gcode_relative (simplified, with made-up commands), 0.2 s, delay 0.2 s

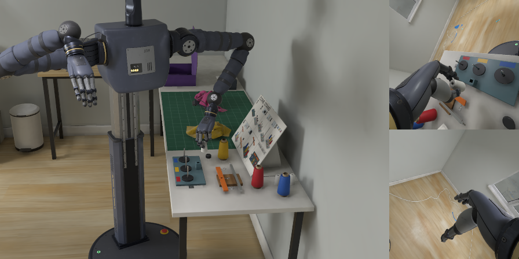R 439 -321 1359, 0 0 -100, 100 0 0, 96, tips 15 -12 123, 21 106 124, 4 106 125, -13 107 122, -28 104 102. L 172 287 925, 7 8 -99, -50 86 4, 20, tips 14 -29 124, 24 -63 125, 6 -64 125, -10 -43 56, -22 -42 51. Base. Camera 1841 -687 1903, -79 44 -42, 47 88 2

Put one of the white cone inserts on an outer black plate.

T2 G91 G1 X-38.9 Y-15.0 Z-3.0 A-1.3 B1.4 C-7.5 S5.4
